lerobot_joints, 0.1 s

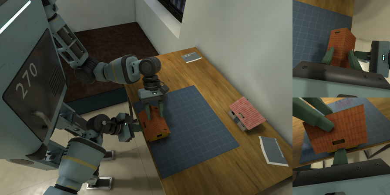R joints 24 21 -71 107 -27 -66 -112, 366 -20 788, 77 18 -62, 23 -97 0, 0. L joints 26 -4 -18 98 31 -95 132, 422 6 855, 7 -56 -82, -97 -24 8, 45. Torso joints 505. Base. Camera 363 -324 1416, 4 61 -79, 100 -6 1
{"right_j1.pos": 24.1, "right_j2.pos": 21.4, "right_j3.pos": -70.9, "right_j4.pos": 107.3, "right_j5.pos": -27.5, "right_j6.pos": -66.2, "right_j7.pos": -111.7, "right_grip.pos": 0, "left_j1.pos": 25.5, "left_j2.pos": -4.2, "left_j3.pos": -18.2, "left_j4.pos": 97.7, "left_j5.pos": 31.5, "left_j6.pos": -95.3, "left_j7.pos": 131.8, "left_grip.pos": 41, "t1.pos": 504.7, "forward.pos": 0.0, "left.pos": 0.0, "turn_left.pos": 0.0}

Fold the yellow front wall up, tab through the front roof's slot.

{"right_j1.pos": 24.3, "right_j2.pos": 21.3, "right_j3.pos": -70.7, "right_j4.pos": 107.0, "right_j5.pos": -27.6, "right_j6.pos": -66.0, "right_j7.pos": -111.6, "right_grip.pos": 0, "left_j1.pos": 25.1, "left_j2.pos": -4.6, "left_j3.pos": -18.5, "left_j4.pos": 98.9, "left_j5.pos": 31.4, "left_j6.pos": -97.1, "left_j7.pos": 132.9, "left_grip.pos": 40, "t1.pos": 504.7, "forward.pos": -0.1, "left.pos": 0.1, "turn_left.pos": 0.0}
